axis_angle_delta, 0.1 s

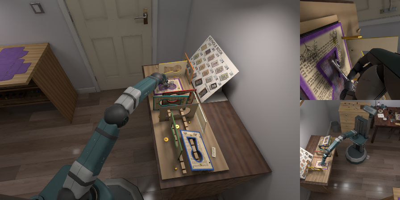R 874 -50 53, 36 -49 -80, 80 59 0, 0, tips 18 35 106, 19 55 107, 7 44 65. Base. Camera 138 -298 811, 56 31 -77, 47 -89 -2

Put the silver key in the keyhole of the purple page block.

position: 0.1 -0.1 -1.0; thumb: 0.0 0.2 -0.1; index: 0.1 -0.3 -0.2; middle: 0.0 0.0 0.0
base: 0.0 0.0 0.0
